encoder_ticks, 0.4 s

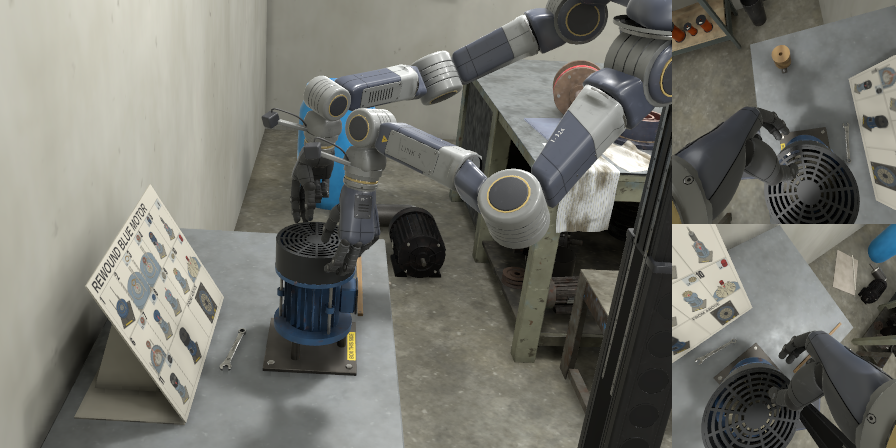R joints 0 62 -62 47 42 -88 115, 598 -16 259, -7 48 -88, 27 -84 -48, 48, tips 15 16 124, 24 80 125, 6 80 126, -9 40 66, -21 39 60. L joints 27 52 -74 79 37 -96 158, 547 132 258, 37 -41 -84, 27 -81 52, 47, tips 14 -17 125, 24 -79 125, 6 -79 125, -10 -40 66, -22 -39 60. Torso joints 819. Base. Camera 549 1370 898, -1 -90 -43, -100 -2 5
2051,2754,1337,2578,2526,1045,3356,48,15,16,124,24,80,125,6,80,126,-9,40,66,-21,39,60,2361,2639,1205,2941,2472,957,3848,47,14,-17,125,24,-79,125,6,-79,125,-10,-40,66,-22,-39,60,819,0,0,2048

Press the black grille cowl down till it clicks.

2113,2799,1354,2624,2545,979,3311,50,15,14,124,24,80,125,6,80,126,-10,40,66,-21,39,60,2449,2672,1221,3044,2510,874,3817,50,15,-14,125,24,-79,125,6,-79,125,-10,-40,66,-21,-39,60,819,0,0,2048
